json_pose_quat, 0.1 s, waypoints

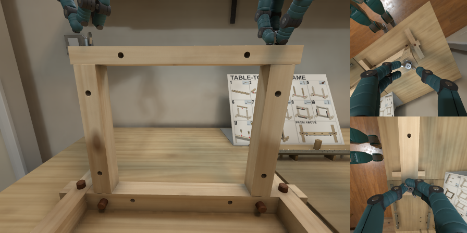R 460 -159 323, 1 0 -100, 100 1 1, 1, tips 0 -10 143, 12 1 144, -12 15 146. L 470 142 349, 0 0 -100, 59 81 0, 30, tips 0 24 145, 12 -23 147, -12 -23 146. Base. Head 0 15. Camera 201 0 265, 96 0 -27, 0 -100 0
{"right": {"position": [0.460, -0.159, 0.323], "rotation": [0.003, 0.705, 0.710, 0.003], "gripper": 0.001, "thumb": [0.000, -0.010, 0.143], "index": [0.012, 0.001, 0.144], "middle": [-0.012, 0.015, 0.146]}, "left": {"position": [0.470, 0.142, 0.349], "rotation": [0.003, -0.310, -0.951, 0.000], "gripper": 0.030, "thumb": [0.000, 0.024, 0.145], "index": [0.012, -0.023, 0.147], "middle": [-0.012, -0.023, 0.146]}, "base": [0.000, 0.000, 0.000], "head": [0.000, 0.269]}

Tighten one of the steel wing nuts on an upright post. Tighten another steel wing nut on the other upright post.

{"right": {"position": [0.459, -0.159, 0.324], "rotation": [0.002, 0.707, 0.707, 0.002], "gripper": 0.000, "thumb": [0.000, 0.017, 0.126], "index": [0.012, -0.015, 0.134], "middle": [-0.012, -0.015, 0.129]}, "left": {"position": [0.468, 0.144, 0.347], "rotation": [0.003, 0.028, -1.000, 0.000], "index": [0.012, -0.023, 0.146]}, "head": [-0.015, 0.276]}
